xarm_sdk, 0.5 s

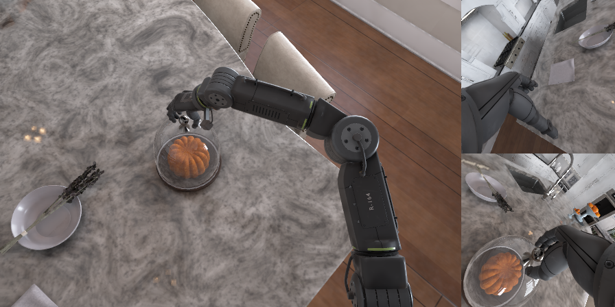R 482 -646 249, 0 0 -100, 93 -36 0, 43, tips 13 13 104, 18 69 105, 4 67 105, -10 65 103, -23 66 92. L 525 -35 358, 0 0 -100, -100 0 0, 81, tips 13 10 103, 18 -89 104, 3 -90 105, -11 -90 102, -24 -88 86. Camera 407 -148 1009, -5 -47 -88, -100 0 6
right.set_servo_cartesian([482.0, -645.9, 249.0, 179.9, 0.0, 68.8])
right.set_gripper_position(452)
right.move_thumb(12.9, 12.7, 104.2)
right.move_index(18.0, 69.1, 105.4)
right.move_middle(3.7, 67.3, 105.5)
right.move_ring(-10.4, 65.1, 102.5)
right.move_little(-23.1, 66.2, 92.2)
left.set_servo_cartesian([524.9, -34.5, 357.8, 179.8, 0.1, -90.0])
left.set_gripper_position(850)
left.move_thumb(12.6, 10.3, 103.3)
left.move_index(17.7, -89.0, 104.3)
left.move_middle(3.3, -89.5, 105.2)
left.move_ring(-10.5, -90.1, 102.1)
left.move_little(-23.6, -87.9, 85.7)

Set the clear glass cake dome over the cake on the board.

right.set_servo_cartesian([466.0, -628.8, 319.7, 174.8, 0.0, 68.8])
right.set_gripper_position(732)
right.move_thumb(12.9, -1.5, 104.1)
right.move_index(18.0, 80.1, 105.6)
right.move_middle(3.7, 79.9, 105.5)
right.move_ring(-10.4, 80.4, 102.4)
right.move_little(-23.2, 81.9, 89.0)
left.set_servo_cartesian([524.9, -34.5, 358.0, 179.9, 0.1, -90.0])
